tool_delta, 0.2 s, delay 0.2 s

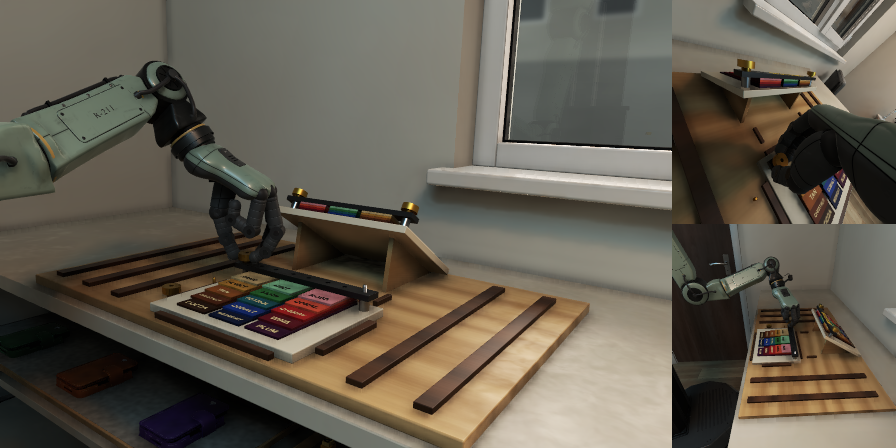R -132 206 815, 0 100 1, 99 0 -12, 17, tips 20 38 148, 30 75 149, 8 74 149, -13 51 68. Camera 277, 0 20 98, 100 -3 0

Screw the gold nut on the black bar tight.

R501501499499500527503t500499500i500502500m500502500r500499500
